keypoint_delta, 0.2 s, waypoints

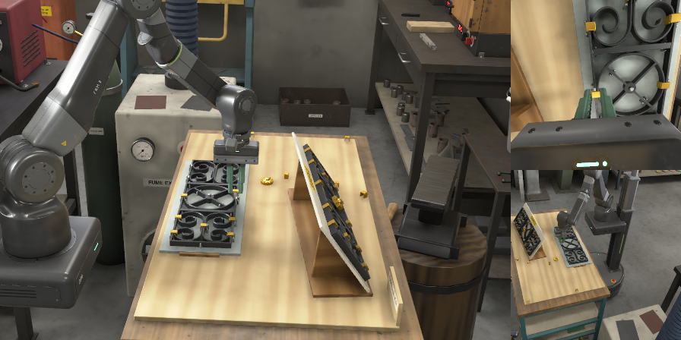R -29 795 1510, 0 100 -10, -100 0 3, 15. Base. Camera 858, 1 44 90, 100 -3 0

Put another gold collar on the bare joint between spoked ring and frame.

R499506500492500500509500499 B500500500
